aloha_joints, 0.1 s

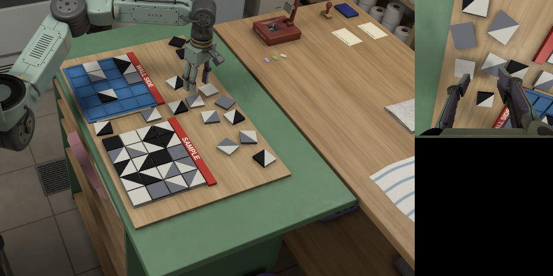R joints -50 109 91 80 -109 -93 -139, 798 91 71, -1 0 -100, -94 -34 1, 56. Torso joints 619. Base. Camera 192 -1008 1081, 37 61 -70, 89 -45 8
[-0.878, 1.898, 1.592, 1.394, -1.898, -1.615, -2.435, 0.47, 0.619, 0.000, 0.000, 0.000]

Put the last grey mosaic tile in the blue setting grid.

[-0.737, 1.886, 1.637, 1.250, -1.892, -1.604, -2.512, 0.47, 0.617, 0.000, 0.000, 0.000]
